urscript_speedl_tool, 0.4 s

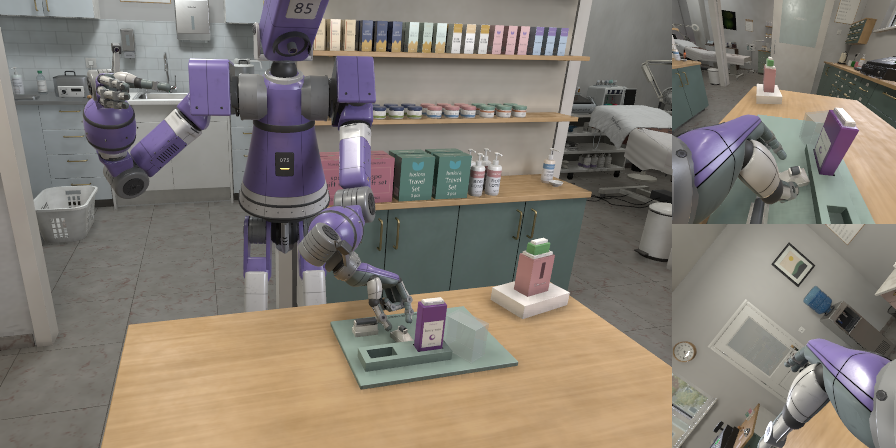R -367 105 1006, 94 4 -35, -35 -3 -94, 96, tips 15 -12 123, 21 106 124, 4 106 125, -13 107 122. L 141 539 894, 35 76 -54, -84 0 -54, 22, tips 15 -21 124, 15 -73 125, 6 -43 74, -10 -40 66. Base. Camera 1438, 1 35 94, 100 -3 0

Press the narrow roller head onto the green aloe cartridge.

speedl(in_tool([0.000, 0.000, 0.000, 0.00, 0.00, 0.00]), a=5) # right
rq_move(0) # right
set_thumb([0.000, 0.000, 0.000]) # right
set_index([0.000, 0.000, 0.000]) # right
set_middle([0.000, 0.000, 0.000]) # right
set_ring([0.000, 0.000, 0.000]) # right
speedl(in_tool([-0.004, 0.003, 0.050, 0.00, 0.00, 0.00]), a=5) # left
rq_move(195) # left
set_thumb([0.000, 0.000, 0.000]) # left
set_index([0.000, 0.000, 0.000]) # left
set_middle([0.000, 0.000, 0.000]) # left
set_ring([0.000, 0.000, 0.000]) # left
set_base([0.000, 0.000, 0.000])
